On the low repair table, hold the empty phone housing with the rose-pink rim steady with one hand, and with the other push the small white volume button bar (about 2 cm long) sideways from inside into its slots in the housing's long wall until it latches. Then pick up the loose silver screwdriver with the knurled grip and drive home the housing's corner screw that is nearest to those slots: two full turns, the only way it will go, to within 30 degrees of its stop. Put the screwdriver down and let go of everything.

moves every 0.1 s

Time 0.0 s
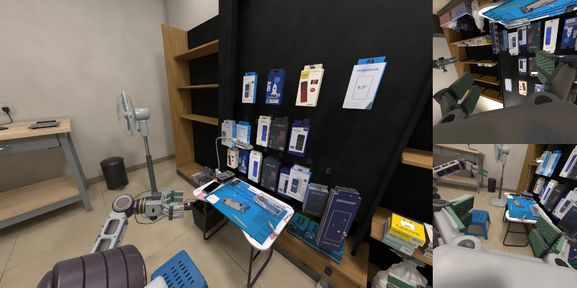C519 R593608297439517577579512560112e599624160 L461614381597513521477520595112e412637274

R500499499 L500498499500500500496
L507502506501501503500
L517507516502503507493
L527512525503504510500
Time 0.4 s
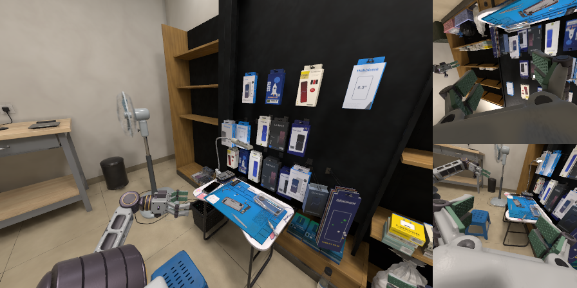C519 R593608297439517577579513560112e599624160 L466617386596519518479517596103e410637279

L533516530504505513495
L535517533504505514500
L536516533504505515495
L535516533504505515500
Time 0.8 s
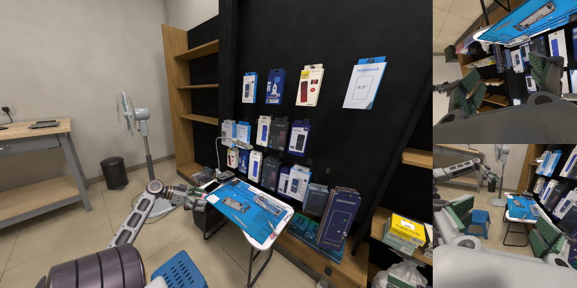C519 R593608297439517577579513560112e599624159 L483625401592538511485507599094e408633298

L535517533505505515495
L536517534505505517500
L536517534505506519497
L532515530506506519500
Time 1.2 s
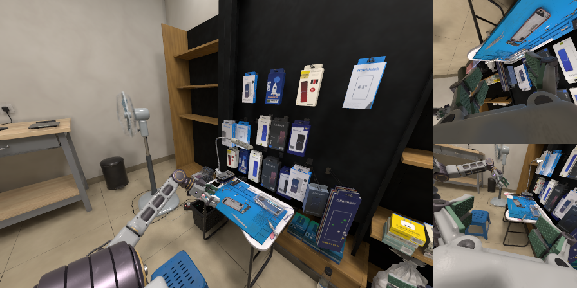C519 R593608297439518577579513560112e599624159 L499633415580559506495498600086e410624320

L526513525506506518500
L522511522506506518500
L518509518506506518500
L513508514506506518500
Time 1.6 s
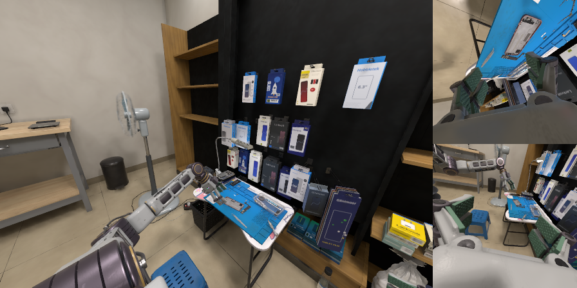C519 R593608296439517577579513560112e599624159 L507638423565576504505490599086e415612338

L510507511505506517500
L510506510505506517500
L509505510506506518500e527491520
L509505511506507518500e534500516
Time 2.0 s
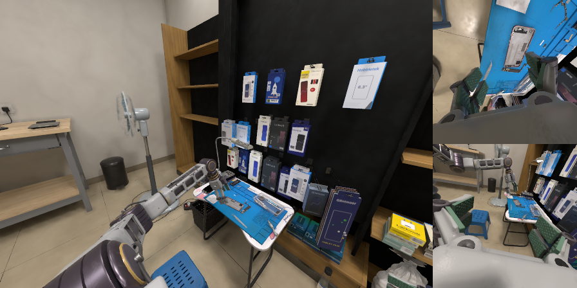C519 R593608296439517577579513560112e598624159 L512642429539592506521485597086e424605348

L510505511506507519500e542506513
L511506511506508522500e548507511
L513507512507509524500e553503511
L514508513508510525500e552497511
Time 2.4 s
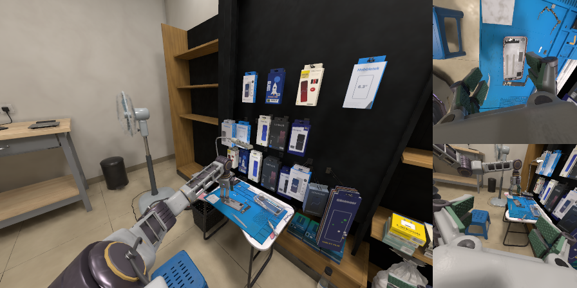C519 R593608296439517577579513560112e598624159 L517646435509599511538486591086e444607353

L515508514508510527500e549488511
L515508515508510528500
L515508515508511527500
L513506513508510524500
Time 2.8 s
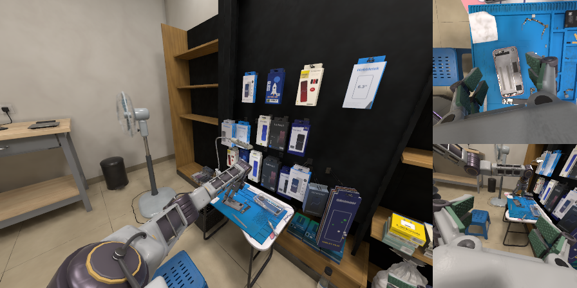C519 R593608296439517577579513560112e598624159 L523650441476595522555494584086e465601356

L511504510507508520500
L507502505504505512500
hold
R499498499
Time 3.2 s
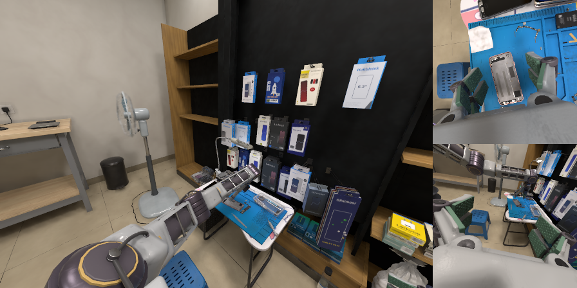C519 R592608296439517577579513560112e598624159 L526651444460587531561500579086e475598356

hold
hold
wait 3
L499497499
L499496498
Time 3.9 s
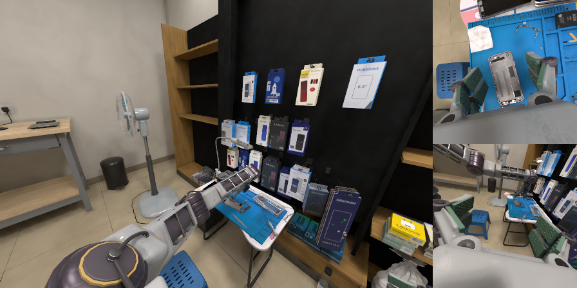C519 R592608296439517577579513560112e598624159 L526651444460587531562500579086e475598356

L499497498
hold
hold
L497508499500500500497
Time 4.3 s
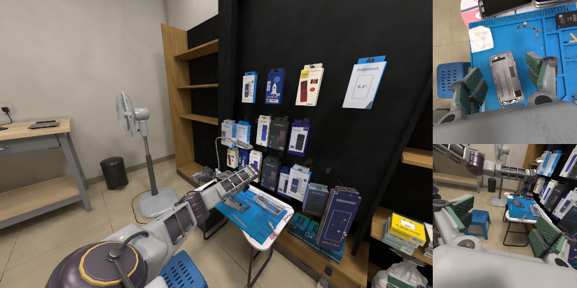C519 R592608296439517577579513560112e598624159 L526651443461587531562500579086e475598356

L494517498500500500495
L494519498
L495515499
L495512498
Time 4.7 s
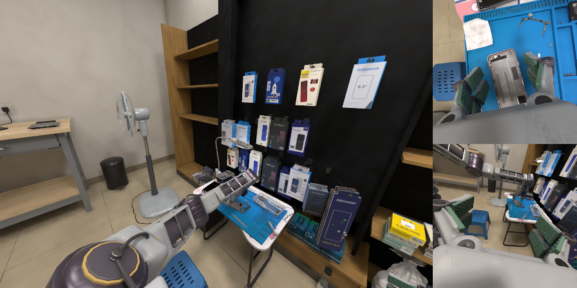C519 R592608296439517577579513560112e598624159 L523660443460587530561501579081e474601355

L496509498
L498504499501501499500
hold
L499498499500500500500
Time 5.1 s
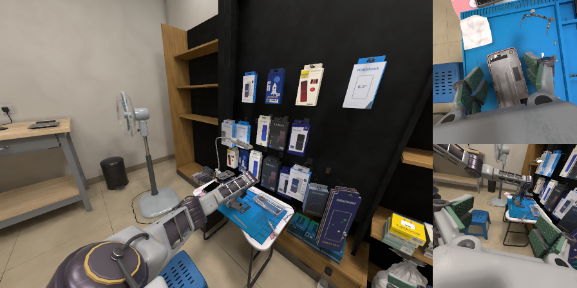C519 R592608296439517577579513560112e598624159 L522662443461587531562499578081e473603354

hold
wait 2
L499499499
L499501499
hold
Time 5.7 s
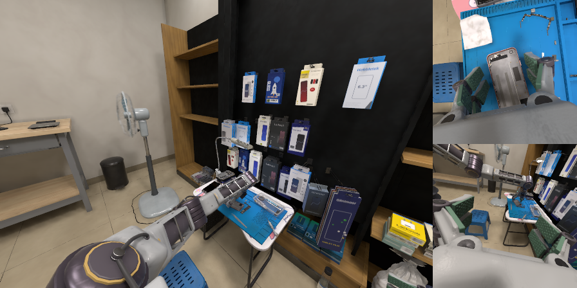C519 R592608296439517577579513560112e598624159 L522663443461587531562500578081e473603354

L500500499
hold
L500500500
hold
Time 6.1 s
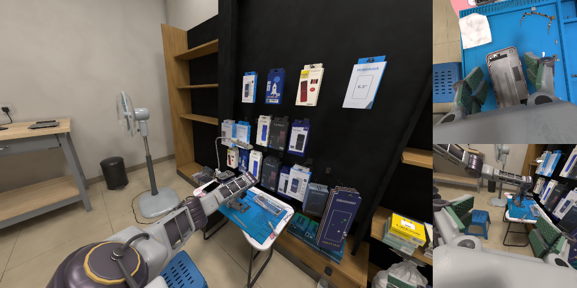C519 R592608296439517577579513560112e598624159 L522664443461587531562500579081e474603354

L499500499
hold
L500498499
L500498499
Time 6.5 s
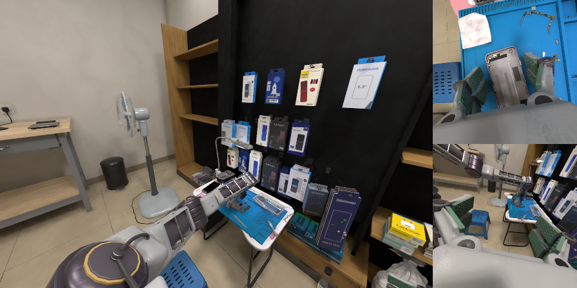C519 R592608296439517577579513560112e598624159 L522664443461587531562500578081e474603354

hold
hold
L499498499
hold
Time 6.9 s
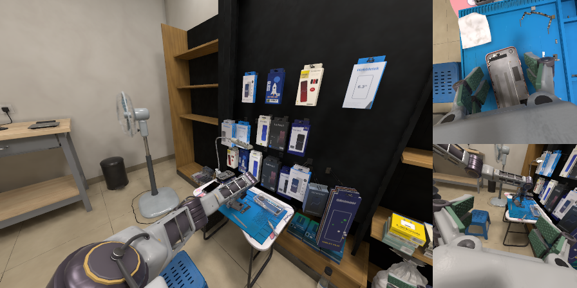C519 R592608296439517577579513560112e598624159 L522664443461587531562500578081e474603354

hold
hold
hold
hold
L499497499500500500495
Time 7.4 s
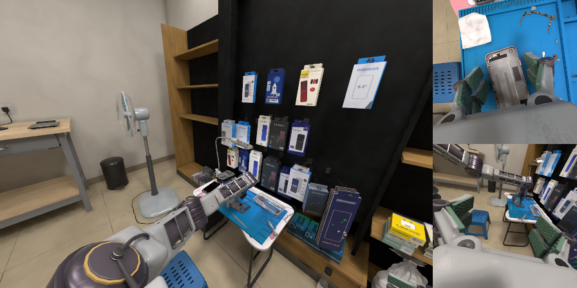C519 R592608296439517577579513560112e598624159 L522664443461587531562500579081e474603354

L499495499500500500487
hold
hold
hold
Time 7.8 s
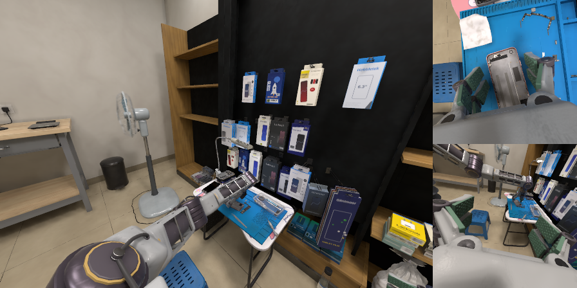C519 R592608296439517577579513560112e598624159 L522663443461587531562500579079e473603354

hold
hold
L500498499500500500491
hold
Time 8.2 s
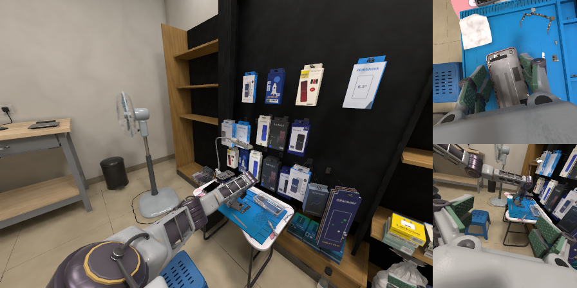C519 R592608296439517577579513560112e598624159 L522663443461587531562500579067e473603354

hold
hold
hold
L499498499500500500504
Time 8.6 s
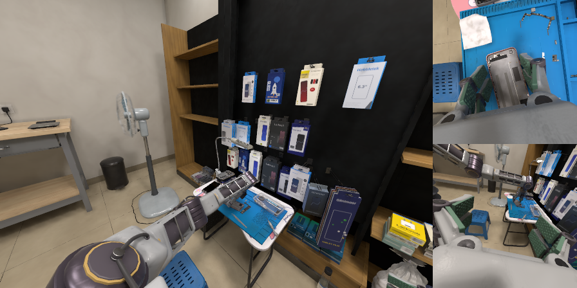C519 R592608296439517577579513560112e598624159 L522663443461587531562500579066e473603354

hold
hold
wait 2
L500484498500500500492
L502471494
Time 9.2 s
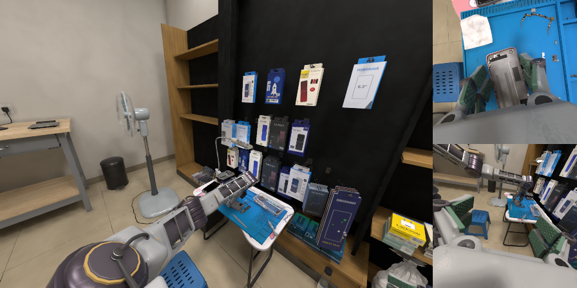C519 R592608296439517577579513560112e598624159 L522661443461587531562500578066e472602354

L510474480500502500500
L517487466500505501500
L521494459500506501500
L522497458499505500500
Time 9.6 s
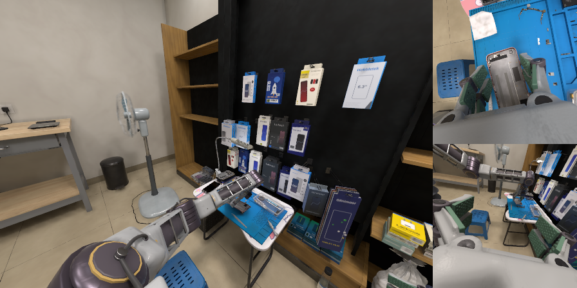C519 R592608296439517577579513560112e598624159 L528654431463586534567500574066e467606353

L522499457499505500500e498510494
L522499457499505500500e499509494
L522498457499506500500e502510493
L522498457500506500500e505510493
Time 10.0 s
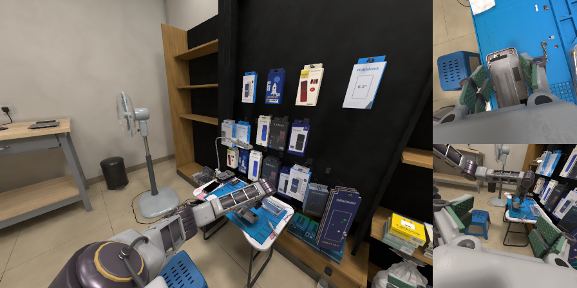C519 R592608296439517577579513560112e598624159 L538653412466587537573500568066e465611351

L522499458500506501500
L522499458499506500500
L520498460499505500500
L518499464500504500500
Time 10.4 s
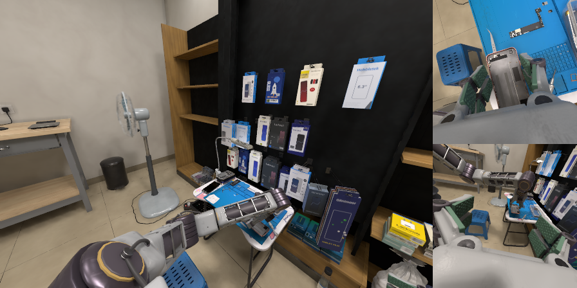C519 R592608296439517577579513560112e598624159 L547653394469587539579500562066e467615347

L514503474500503500500
L510509482499503500500
L504511492
L500512496e501501499
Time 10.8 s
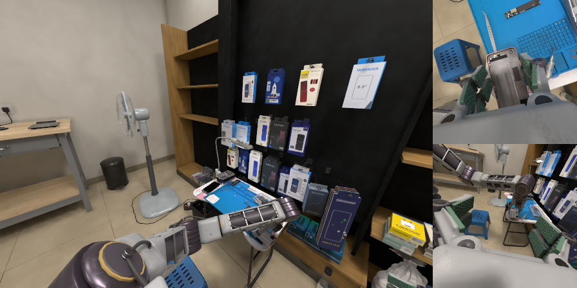C519 R592608296439517577579513560112e598624159 L551657386471587540581500559066e469618345

L499507499
hold
hold
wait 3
L500498500
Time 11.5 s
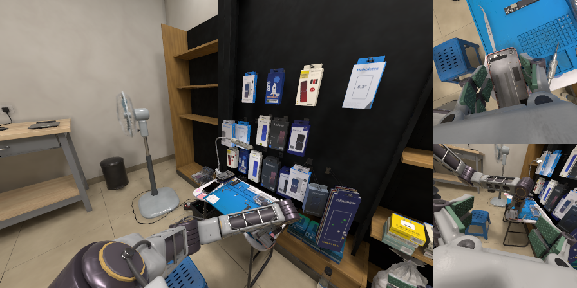C519 R592608296439517577579513560112e598624159 L551659386471587540581500559066e469618345

hold
L500499500
hold
hold
hold
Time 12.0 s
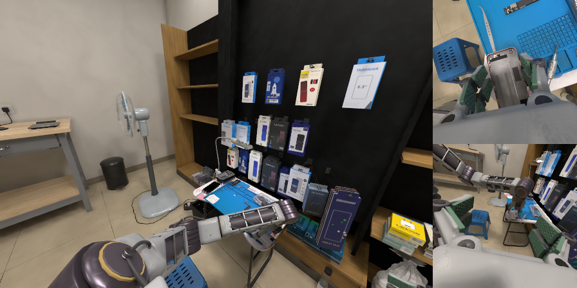C519 R592608296439517577579513560112e598624159 L551659386471587540581500559066e469618345

L499500500
L499502500
L499502500
L500502499
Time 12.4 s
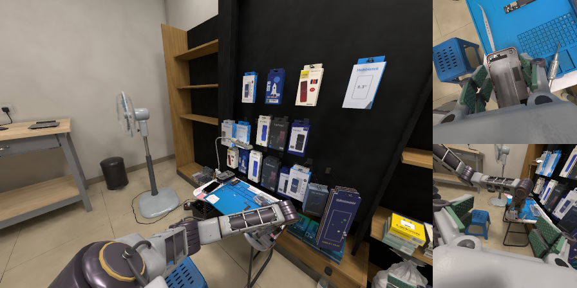C519 R592608296439517577579513560112e598624159 L551660386471587540581500559066e469618345

L500501499
L500500499
L500500500
hold
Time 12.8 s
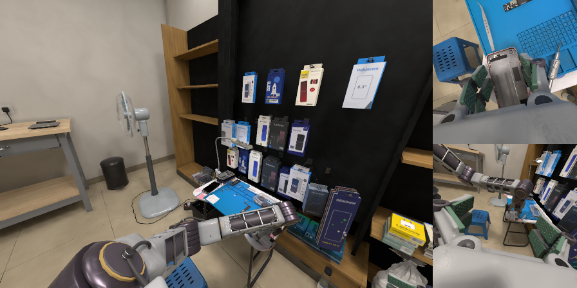C519 R592608296439517577579513560112e598624159 L551661386471587540581500559066e469618344

L499500500
hold
hold
L500499499
L500500499
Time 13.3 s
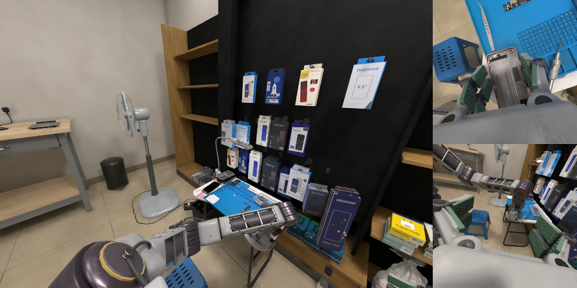C519 R592608296439517577579513560112e598624159 L551662386471587540581500559066e469619344

hold
L499500500
hold
L499498500
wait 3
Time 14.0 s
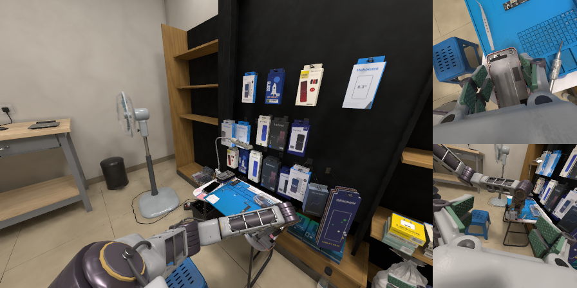C519 R592608296439517577579513560112e598624159 L551662386471587540581500559066e469619344

hold
hold
L500499499500500500510
L500499499500500500508
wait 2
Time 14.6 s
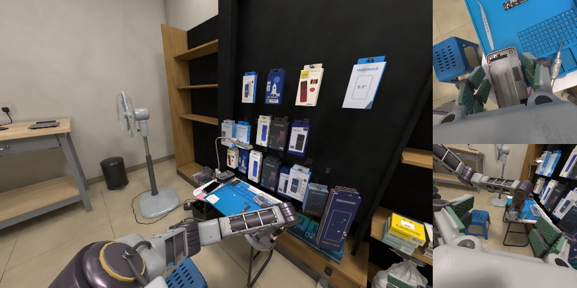C519 R592608296439517577579513560112e598624159 L551662386471587540581500559074e469619344

L499498500500500500506
hold
L500495500
L499482501500499499500
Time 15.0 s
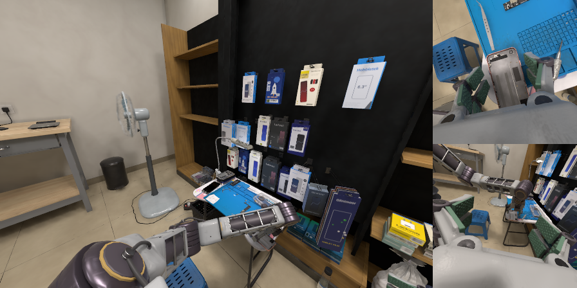C519 R592608296439517577579513560112e598624159 L551662386470587540581500559080e469619344

R499500501500500500497 L498471504500497498493
R495507511499500498500 L494476518499490492500
R492515523498500496493 L489489532498482485488
R489521533497500495500 L486497538498479482500
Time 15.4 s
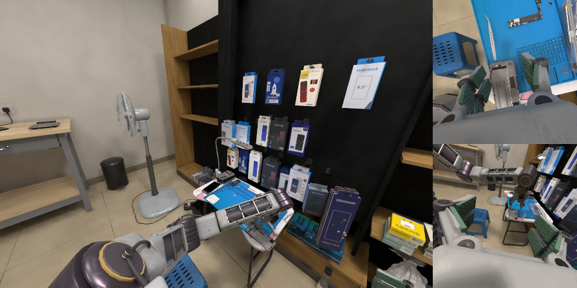C519 R591612302439520577579511560105e599625164 L549653394476591535571492570067e467617346

R487525538496500494496 L487497539498478482493
R486526539496500493500 L487496539498478482500e492498503
R487526539496501493495 L488496538499478482493e492497503
R487526540496501493500 L487495539499478481500
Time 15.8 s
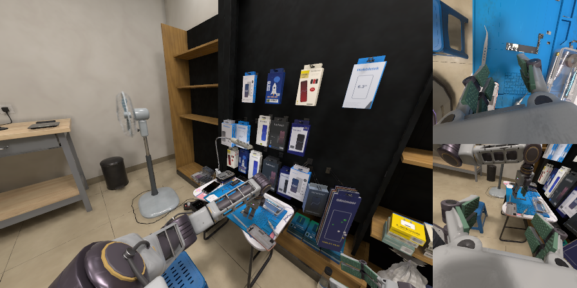C519 R586624319441530575580508560096e600627179 L544652411491596525539480590053e463616347

R487526539496501493496 L487495539499479482494
R487527540496501493500 L487496539498479482500
R488526539496501493496 L488496538499479482493
R487526539497501493500 L488495539499478481500
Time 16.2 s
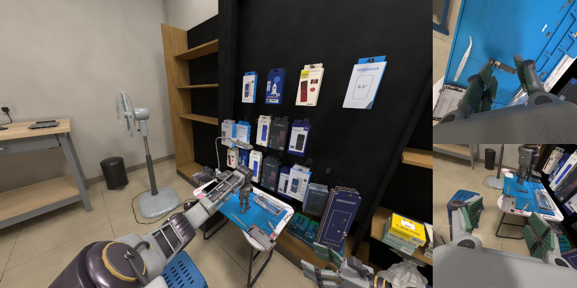C519 R580637337444540573580504559088e598627196 L539652429511597522502478598041e462616347

R487526539497501494497 L488495538499478481494
R484525539497500495500 L487495539499478482500
R481522538498501495500 L488496539499479482496
R478520536499501497500 L490500538499479482500e505493505
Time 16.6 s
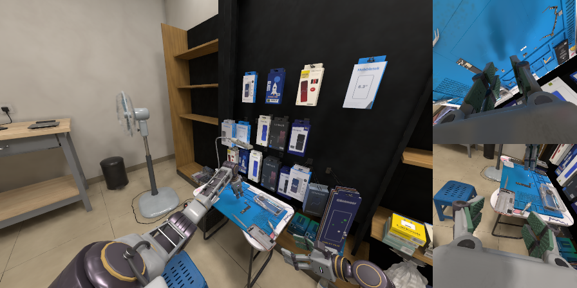C519 R574648355448547571581500559085e593626213 L534651446529592525465487593030e463615348

R478516533 L492506536499481484500
R480512527500501499500 L495511531500485488500
R484508520500501499497 L499513523501489492500
R489506514 L500511515501492494500
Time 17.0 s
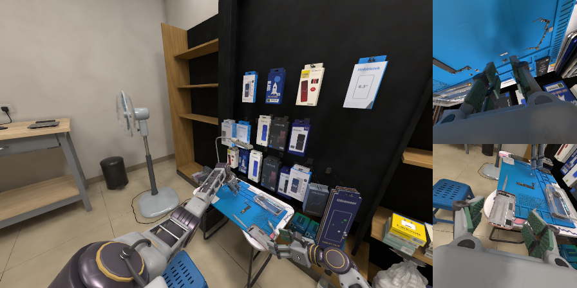C519 R565654367448548571581500559084e585624226 L532656460540586531442498582030e467611350

R492504510 L501508510501495496500
R495501505 L501503505
hold
hold
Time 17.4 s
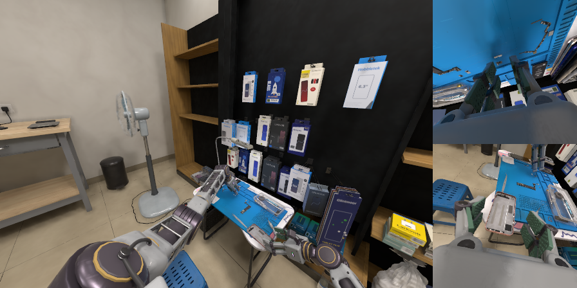C519 R563656370449548571581500559082e583623229 L533659463542585533439500579030e469609350

L500498498500500500500
hold
hold
L500497499
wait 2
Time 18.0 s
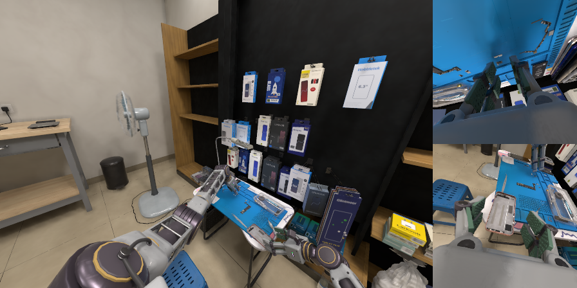C519 R563656370449548571581500559082e583623229 L533659463542585532439500579030e469609351

R500497498
hold
hold
hold
